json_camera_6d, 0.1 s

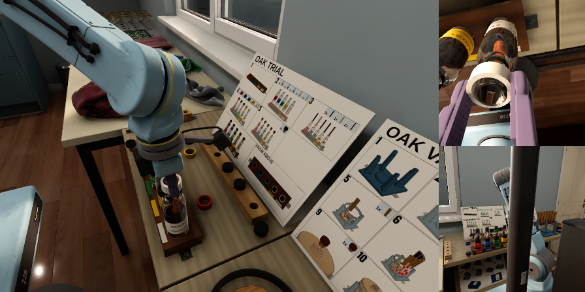R -81 72 420, 6 78 62, 42 54 -73, 35. Base. Camera 477, 1 -80 -60
{"arm": {"position": [-0.081, 0.072, 0.420], "rotation": [0.905, -0.302, 0.300, 0.422, 0.542, -0.727], "gripper": 0.035}, "base": [0.000, 0.000, 0.000]}

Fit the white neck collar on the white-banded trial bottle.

{"arm": {"position": [-0.081, 0.076, 0.423], "rotation": [0.905, -0.303, 0.299, 0.422, 0.542, -0.727], "gripper": 0.000}, "base": [0.000, 0.000, 0.000]}
